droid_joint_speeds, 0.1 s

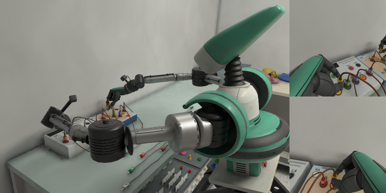R joints 98 32 -95 71 66 -34 72, 740 -72 917, 19 51 -84, 98 -17 12, 2, tips 16 35 125, 16 58 125, 6 45 63, -10 43 56, -22 42 51. L joints 99 54 -97 68 139 -38 -12, 681 234 929, 0 -64 -77, -97 18 -15, 1, tips 14 -36 124, 16 -59 125, 7 -45 63, -11 -43 56, -22 -42 51. Torso joints 194. Base. Camera -134 835 1419, 54 -77 -34, -82 -58 2

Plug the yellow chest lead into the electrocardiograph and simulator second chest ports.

[-0.06, -0.06, 0.05, -0.17, 0.31, -0.01, -0.35, 1.00, -0.013, 0.006, -0.006, 0.000, 0.000, 0.000, 0.000, 0.000, 0.000, 0.000, 0.000, 0.000, 0.000, 0.000, 0.000, -0.05, -0.06, 0.00, -0.10, -0.02, -0.09, 0.05, 1.00, 0.000, 0.000, 0.000, 0.000, 0.000, 0.000, 0.000, 0.000, 0.000, 0.000, 0.000, 0.000, 0.000, 0.000, 0.000, 0.000, 0.000, 0.000, 0.00]
